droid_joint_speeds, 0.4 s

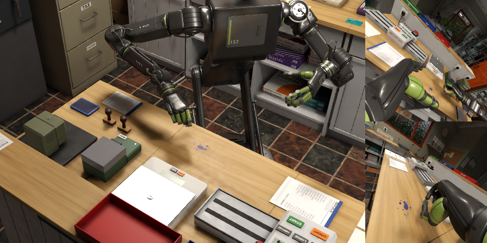R joints -44 69 22 134 26 -23 49, 397 -291 90, 41 25 -88, 87 17 46, 7, tips 18 31 107, 18 60 109, 6 45 63, -10 42 56, -22 42 51. L joints 40 32 -17 114 -97 71 -111, 456 55 283, -26 -92 -28, -96 21 21, 96, tips 15 12 123, 21 -106 124, 4 -106 125, -13 -107 122, -28 -104 102. Torso joints 385. Camera 1791 -547 1327, -75 13 -65, 16 99 0

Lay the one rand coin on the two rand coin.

[0.88, -0.29, -0.58, -0.51, -0.23, 0.08, 0.09, 1.00, 0.000, 0.000, 0.000, 0.000, 0.000, 0.000, 0.000, 0.000, 0.000, 0.000, 0.000, 0.000, 0.000, 0.000, 0.000, 0.00, 0.00, 0.00, 0.00, 0.00, 0.00, 0.00, 0.00, 0.000, 0.000, 0.000, 0.000, 0.000, 0.000, 0.000, 0.000, 0.000, 0.000, 0.000, 0.000, 0.000, 0.000, 0.000, 0.000]
